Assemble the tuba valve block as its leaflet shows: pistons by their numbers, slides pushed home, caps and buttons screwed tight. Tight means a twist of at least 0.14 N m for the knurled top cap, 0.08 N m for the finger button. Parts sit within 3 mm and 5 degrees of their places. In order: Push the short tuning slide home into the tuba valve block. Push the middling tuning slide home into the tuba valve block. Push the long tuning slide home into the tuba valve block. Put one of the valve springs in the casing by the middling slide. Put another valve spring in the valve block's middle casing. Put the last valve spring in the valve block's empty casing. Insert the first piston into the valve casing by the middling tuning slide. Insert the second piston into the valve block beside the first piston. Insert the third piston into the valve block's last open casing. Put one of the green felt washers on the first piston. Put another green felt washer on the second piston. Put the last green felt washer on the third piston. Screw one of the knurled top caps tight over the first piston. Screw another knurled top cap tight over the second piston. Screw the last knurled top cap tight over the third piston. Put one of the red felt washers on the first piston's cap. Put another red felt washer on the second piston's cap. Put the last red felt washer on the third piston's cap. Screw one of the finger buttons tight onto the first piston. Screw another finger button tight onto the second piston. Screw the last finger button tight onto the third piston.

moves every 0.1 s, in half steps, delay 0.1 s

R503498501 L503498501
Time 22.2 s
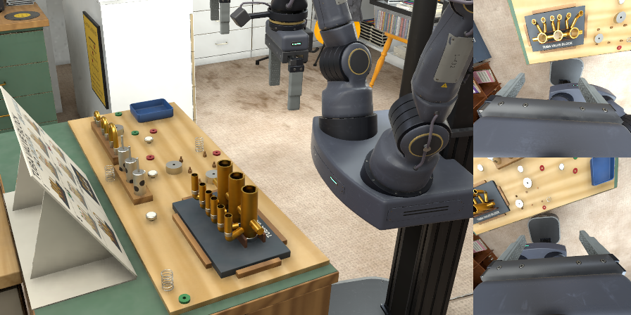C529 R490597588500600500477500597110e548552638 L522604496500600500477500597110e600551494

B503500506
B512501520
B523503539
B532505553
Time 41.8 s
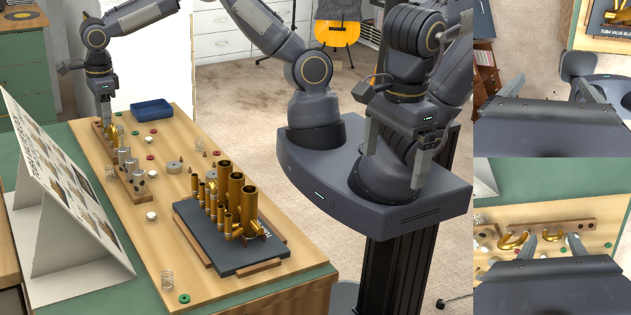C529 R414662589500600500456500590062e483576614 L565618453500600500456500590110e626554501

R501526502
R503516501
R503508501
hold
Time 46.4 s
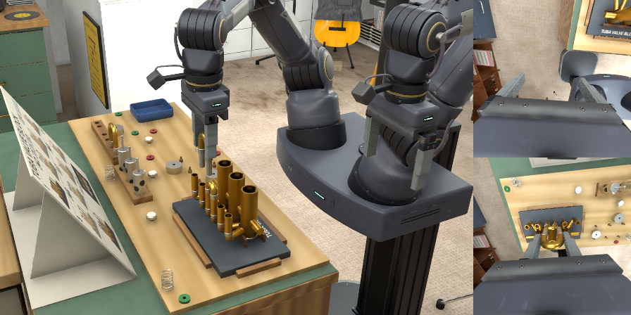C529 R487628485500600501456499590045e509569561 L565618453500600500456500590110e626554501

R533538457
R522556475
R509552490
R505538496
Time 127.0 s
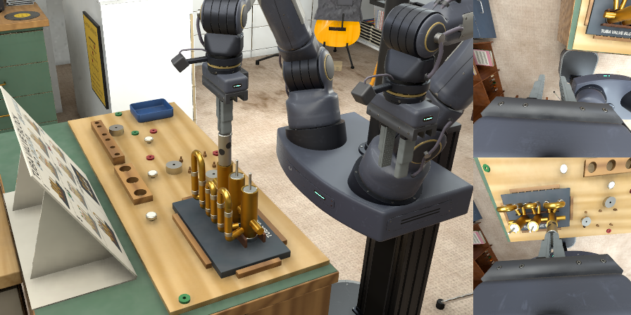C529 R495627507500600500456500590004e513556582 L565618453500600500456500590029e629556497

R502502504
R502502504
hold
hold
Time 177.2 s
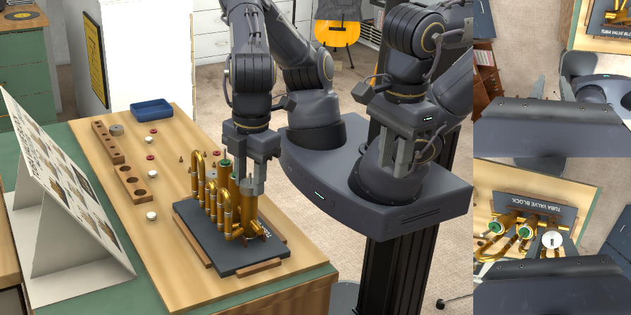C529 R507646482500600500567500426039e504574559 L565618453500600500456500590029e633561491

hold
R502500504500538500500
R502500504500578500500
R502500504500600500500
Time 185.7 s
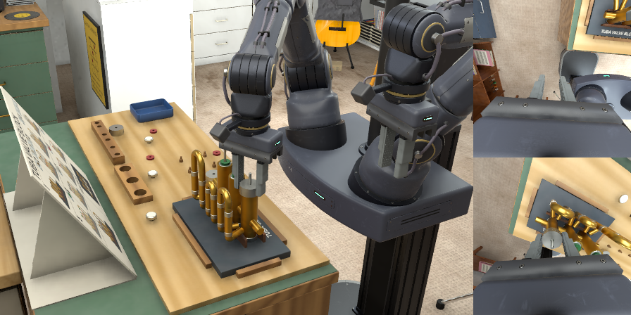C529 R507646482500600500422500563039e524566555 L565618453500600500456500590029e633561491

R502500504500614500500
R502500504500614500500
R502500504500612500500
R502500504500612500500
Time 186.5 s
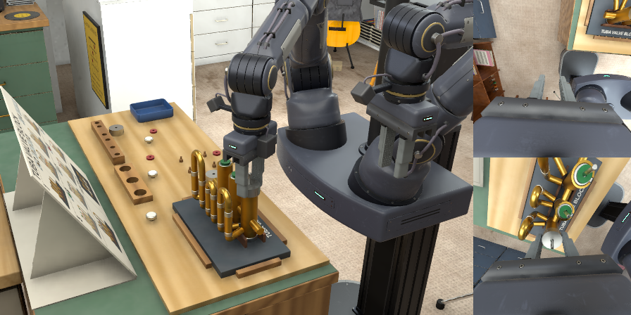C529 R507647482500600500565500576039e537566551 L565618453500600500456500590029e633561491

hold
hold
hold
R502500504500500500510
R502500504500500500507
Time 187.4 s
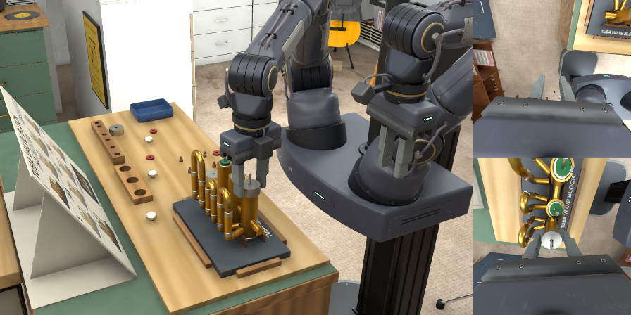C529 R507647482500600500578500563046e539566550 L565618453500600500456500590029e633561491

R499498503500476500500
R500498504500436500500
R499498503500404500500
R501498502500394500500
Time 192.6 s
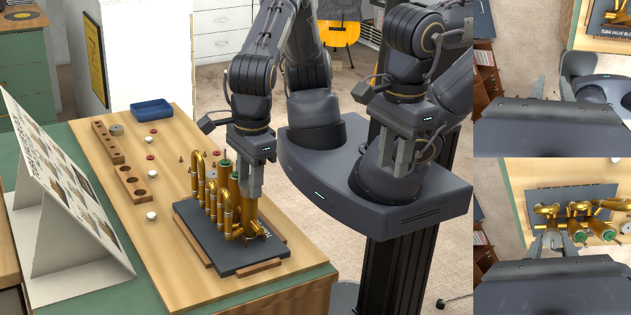C529 R507647482500600500464500593038e527566554 L565618453500600500456500590029e633560491

R502500504500610500500e537504485
R502500504500610500500
R502500504500608500500
R502500504500602500500
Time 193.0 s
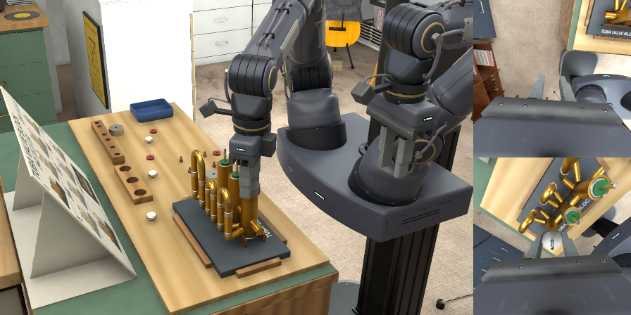C529 R507647482500600500542500591038e535566552 L565618453500600500456500590029e633561491

R502500504500576500500
R502500504500538500500
hold
hold
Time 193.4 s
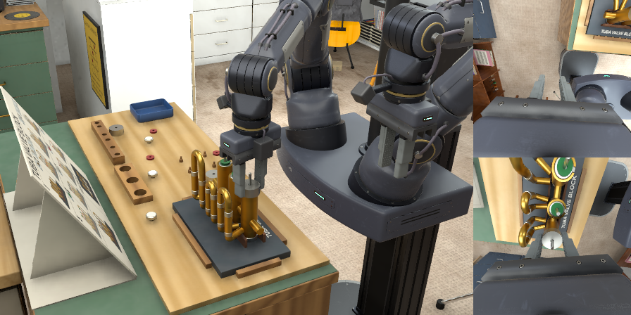C529 R507647482500600500577500563038e539567550 L565618453500600500456500590029e633561491

R502500504500500500510
R502500504500500500508
hold
hold
R501498502500492500500
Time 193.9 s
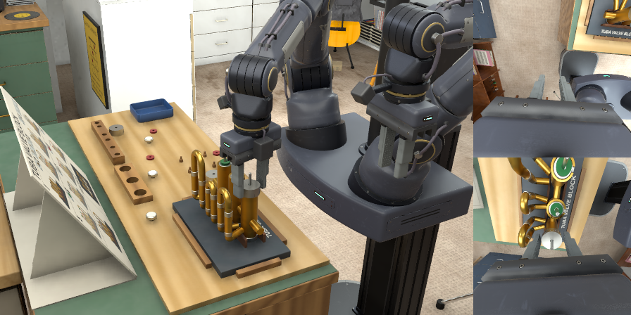C529 R507647482500600500577500563048e539567550 L565618453500600500456500590029e633561491

R499498503500456500500
R499498503500418500500
R499498503500398500500
R501496502500392500500
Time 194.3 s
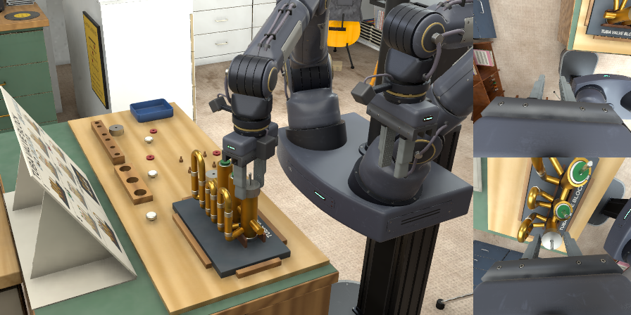C529 R507647482500600500555500584046e536566551 L565618453500600500456500590029e633561491

R501496502500388500500
R501498502500390500500
R501500502499388498500
R502498504500388500500
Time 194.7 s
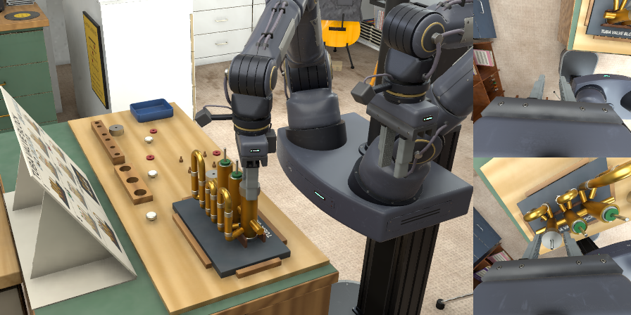C529 R507647482500600500480500598046e530566553 L565618453500600500456500590029e633561491

R502498504500388500500
R502498504500390500500
R501500502500392500500
R501498502500390500500
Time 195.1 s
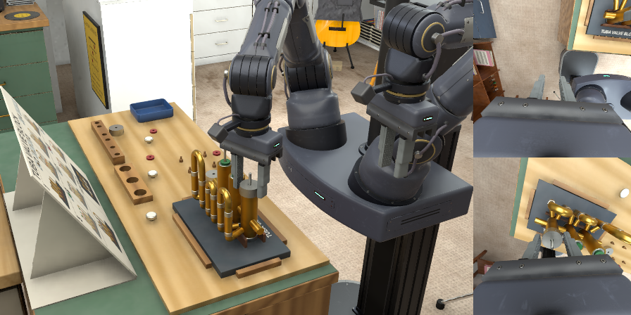C529 R507647482500600500415500553046e523566555 L565618453500600500456500590029e633561491

R501498502500390500500
R501498502500390500500
R502500504500390500500
R502500504500390500500
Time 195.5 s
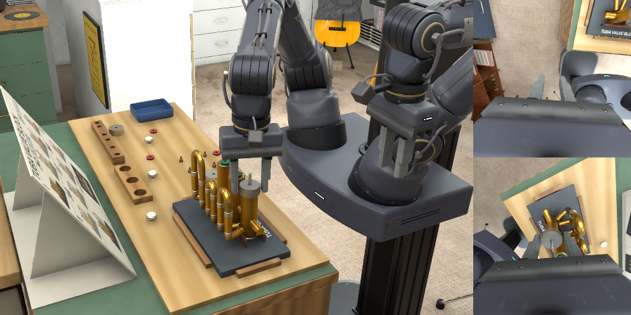C529 R507647482500600500403500475046e517568557 L565618453500600500456500590029e633561491

R500500504500388500500
R501498502500392500500
R501498502500390500500
R501498502500390500500
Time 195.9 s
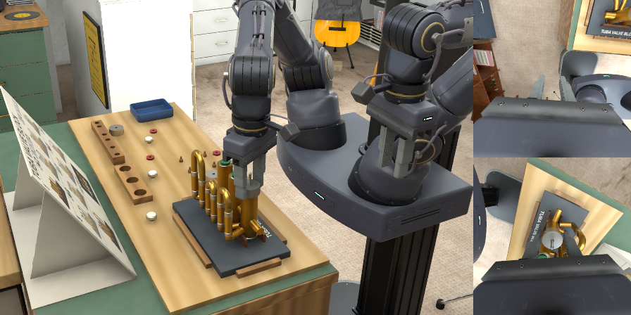C529 R507647482500600500450500413046e511570558 L565618453500600500456500590029e633561491

R502498504500390500500
R502498504497390499500
R502500504499404498500
R499500503500418500500
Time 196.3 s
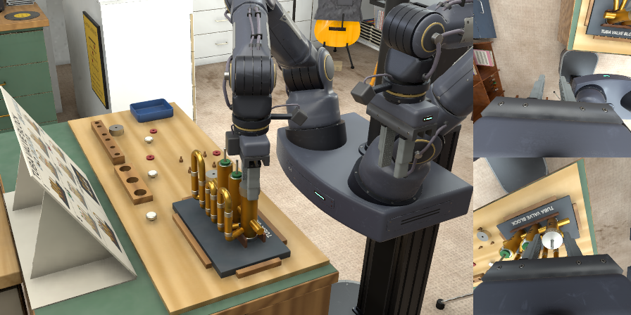C529 R507647482500600500527500404046e506573559 L565618453500600500456500590029e633561491

R501498502500444500500
R501498502498466501484
R502498504498484501500
hold
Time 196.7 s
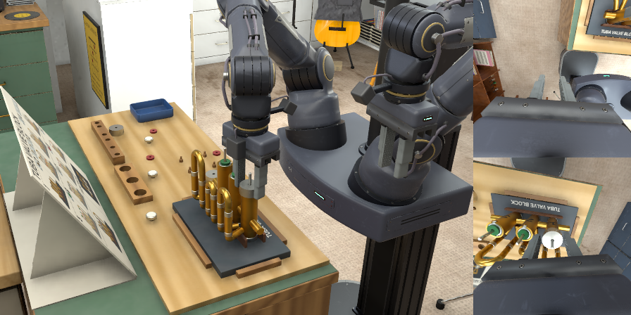C529 R507647482500600500566500425046e503575559 L565618453500600500456500590029e633561491

R501498502500500500500
hold
hold
R501498502500508500500
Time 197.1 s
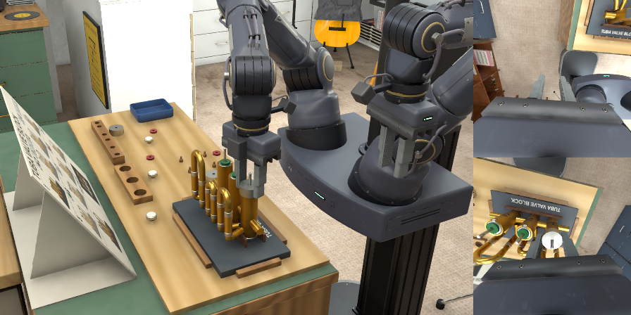C529 R507647482500600500568500426038e503575559 L565618453500600500456500590029e633561491

R501500502500540500504
R499500503500574500500
R499500503500598500500
R499500503500608500500
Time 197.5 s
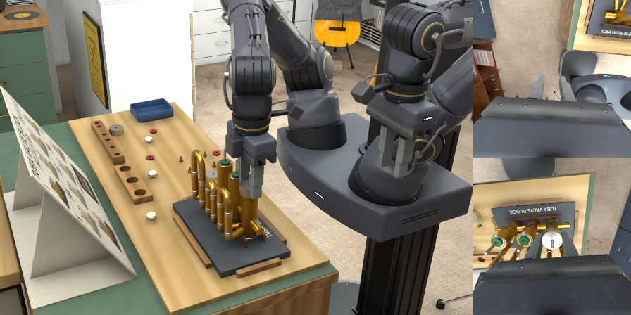C529 R507647482500600500537500407038e505574559 L565618453500600500456500590029e633561491

R500500504500612500500
R500500504500612500500
R500500504500614500500
R500500504500612500500
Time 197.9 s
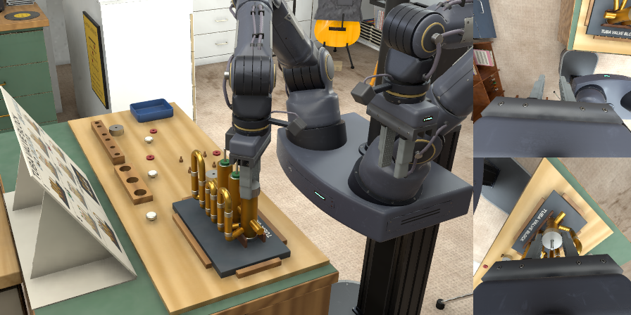C529 R507647482500600500458500409038e510571558 L565618452500600500456500590029e633561491

R500500504500612500500
R500500504500614500500
R500500504500614500500
R500500504500614500500
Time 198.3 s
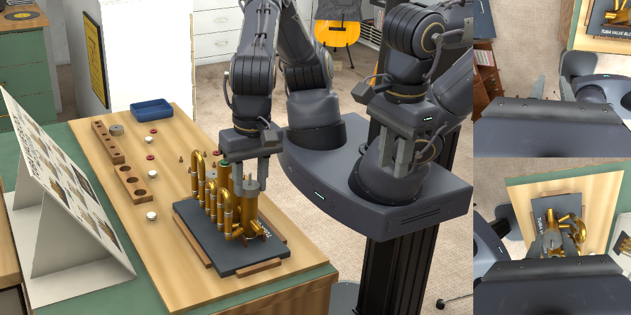C529 R507647481500600500405500468038e516568557 L565618452500600500456500590029e633561491

R500500504499614498500
R502500504499612498500e534494489
R502500504500612500500
R502500504500610500500
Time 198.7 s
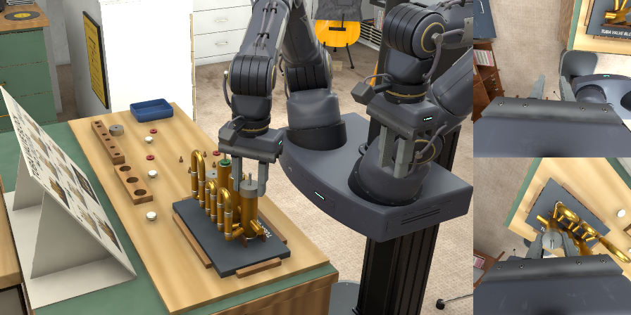C529 R507647482500600500412500548038e522567556 L565618453500600500456500590029e633561491

R502500504500612500500
R502500504500612500500
R502500504500612500500
R502500504500610500500
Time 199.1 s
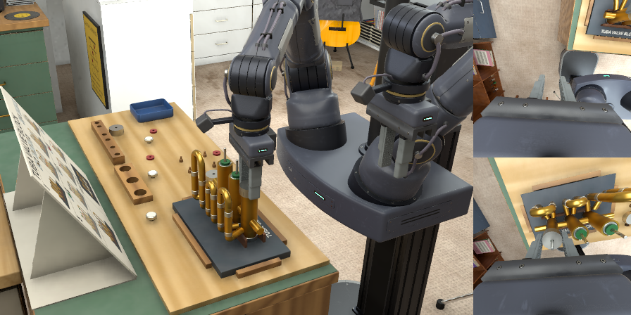C529 R507647482500600500475500597038e529566554 L565618453500600500456500590029e633561491

R502500504500610500500
R502500504500610500500
R502500504500596500500
R502500504500578500500
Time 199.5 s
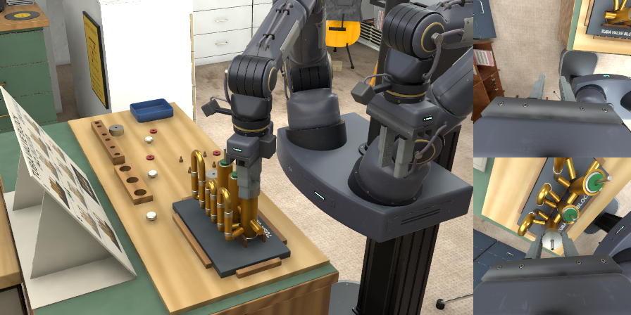C529 R507647482500600500550500586038e535566551 L565618453500600500456500590029e633561491

R502500504500558500500
R502500504500542500500
R502500504500524500500
hold
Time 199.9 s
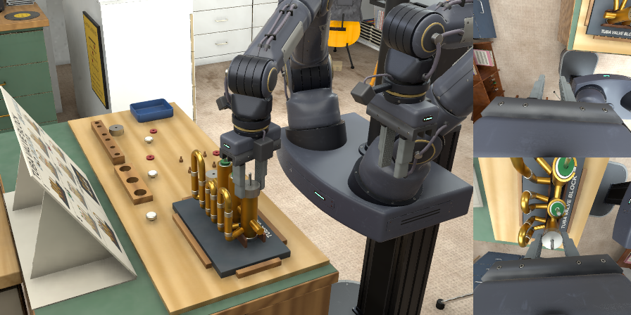C529 R507647482500600500578500563040e538567550 L565618452500600500456500590029e633561491

hold
R500500504500502500510
R500500504500502500507
hold
hold
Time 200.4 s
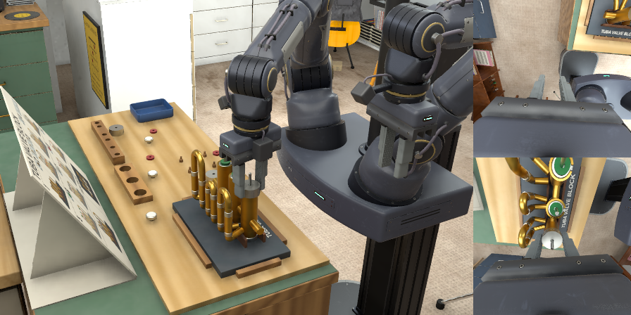C529 R507647482500600500579500561044e539567550 L565618453500600500456500590029e633561491

R501494502
R502478504500498500500
R499460507500494500500
R494448520498484501500
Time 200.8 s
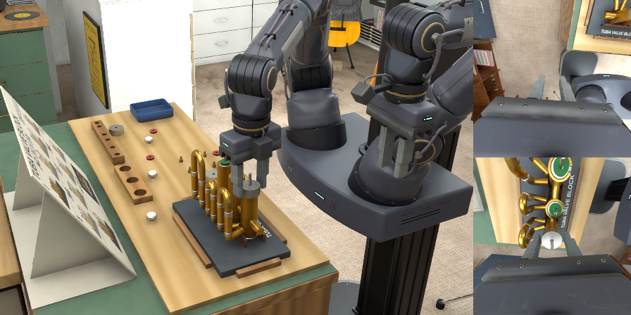C529 R507646482500600500579500561046e539567551 L565618452500600500456500590029e633561491

R489448538498470501500
R481456565500448500500
R474466588500428500506
R468478604500416500500
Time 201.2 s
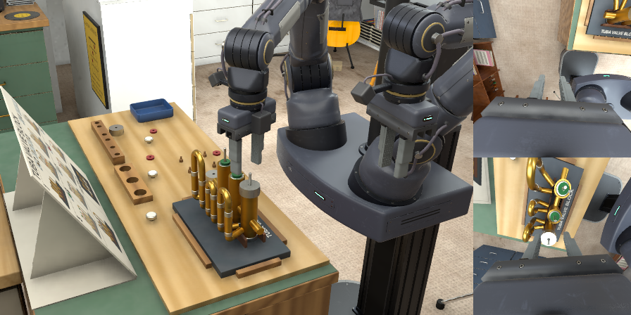C529 R505636489500600500564500577046e537560559 L565618453500600500456500590029e633561491

R469486606502412499500
R467494607502412499500
R468504600500418500500
R475528586500430500500
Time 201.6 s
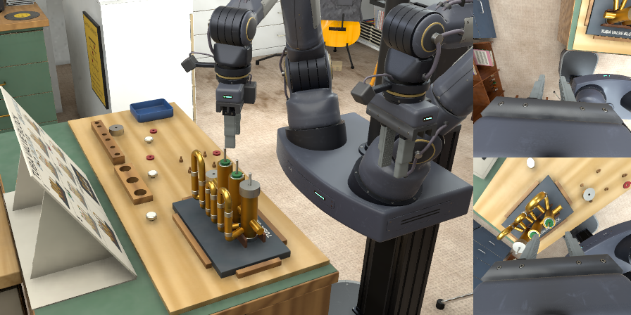C529 R498633511500600500507500600052e530552579 L565618453500600500456500590029e633561491

R480552573501440502500
R480572564501446502500
R480584564500448500500
R482590563502450499500
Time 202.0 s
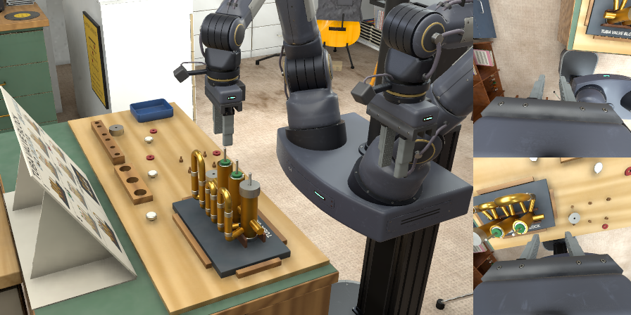C529 R493643526500600500462500592052e525550589 L565618453500600500456500590029e633561491

R483588560500452500500e472508497
R483586556500454500500
R485578550500460500500
R490560535501472502500
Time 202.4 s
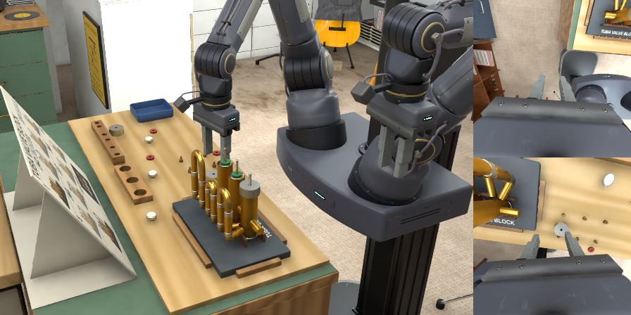C529 R489662538500600500432500573052e519552590 L565618453500600500456500590029e633560491

R496538520500484500500
R500518509500492500500
R500506504
hold
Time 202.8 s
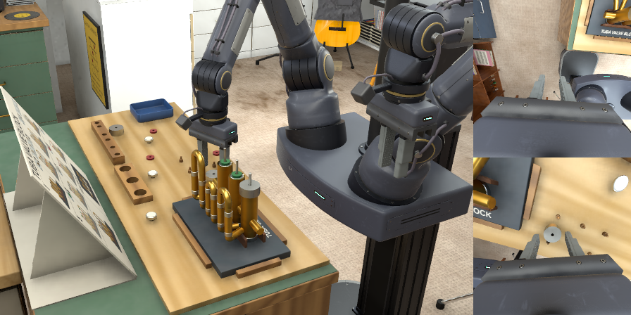C529 R487671543501600500422500562052e514554588 L565618453500600500456500590029e633560491

hold
R502512504
R502526504
R500528504
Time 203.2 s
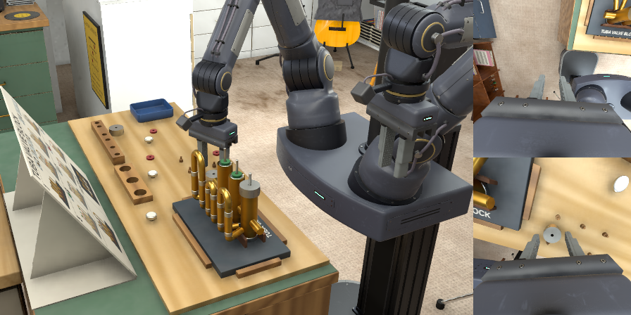C529 R487672543500600500422500562052e514555587 L565618453500600500456500590029e633560491

R501520502
R501510502
R501502502
hold
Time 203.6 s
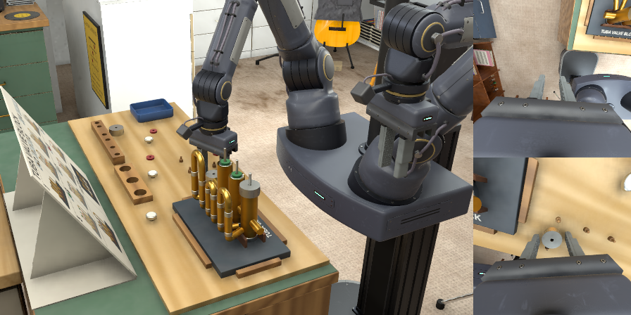C529 R487677543500600500422500562052e512556584 L564618453500600500456500590029e633560491

R502500504498500501479
hold
R501498502500500500500
hold
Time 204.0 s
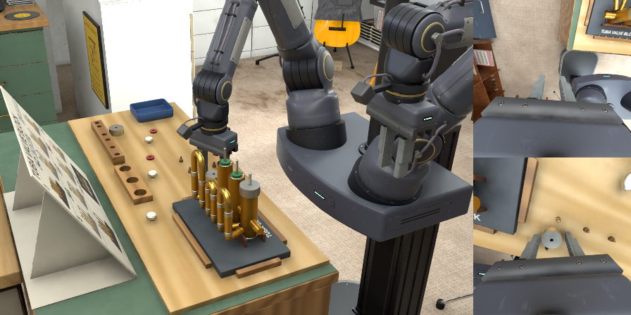C529 R487677544500600500422500562052e512556584 L565618453500600500456500590029e633560491

hold
hold
hold
hold
R501480502500500500504
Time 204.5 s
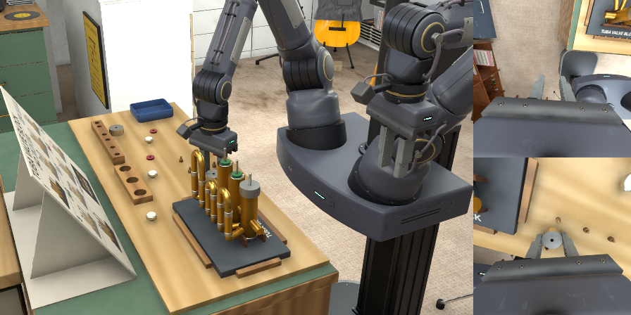C529 R487677543500600500422500562038e512556584 L565618453500600500456500590029e633560491

R503460501500496500500
R505434491500482500500
R507420482500464500500
R511414462500436500500
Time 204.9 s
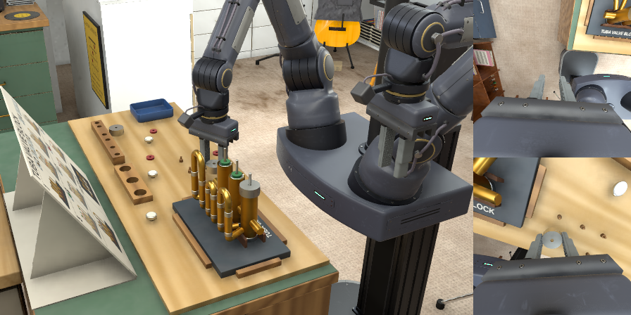C529 R488667542500600500417500555038e514554589 L565618453500600500456500590029e633560491

R515422450500412500500
R518424442500400500500
R518426442500398500500
R518426442500396500500
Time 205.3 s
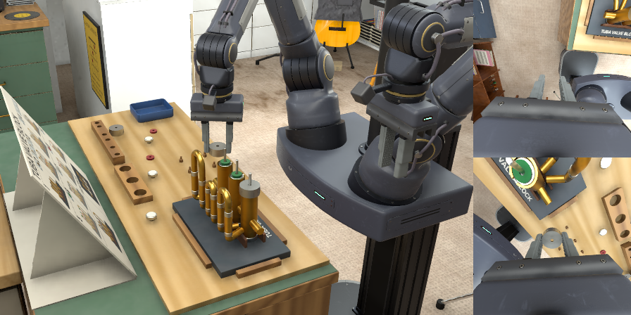C529 R491651531500600500400500496038e516552594 L565618453500600500456500590029e633560491

R518430442500398500500
R518432442498398501500
R518438442498396501500
R519454443500398500500
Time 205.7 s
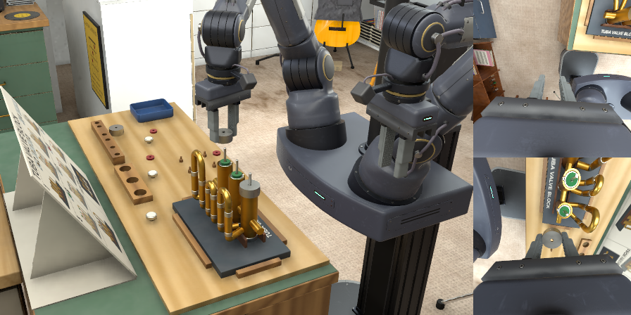C529 R494636519500600500430500429038e514554592 L565618453500600500456500590029e633560491

R518472442500398500500
R518482442500396500500e483522453
R518488442500398500500e485524452
R520492443500398500500
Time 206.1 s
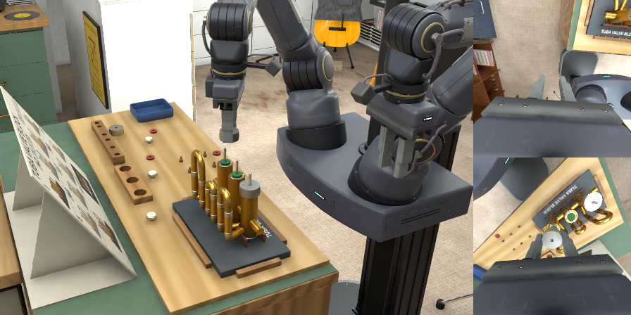C529 R498630506500600501497501400038e510558584 L564618453500600500456500590029e633561491

R516500447498404501500
R512516459497426499500
R510530474497450499500
R506536489500472500500
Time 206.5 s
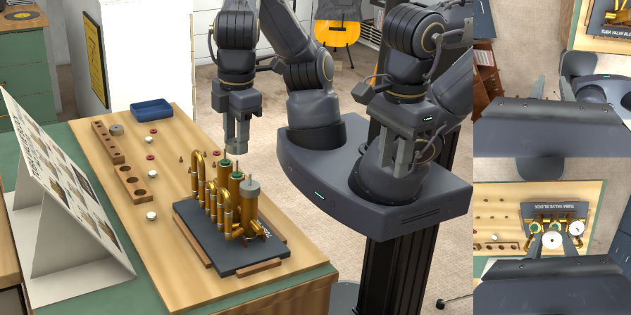C529 R501632495500600500554500416038e506563574 L565618452500600500456500590029e633561491

R503530497500488500500
R503518501
hold
hold
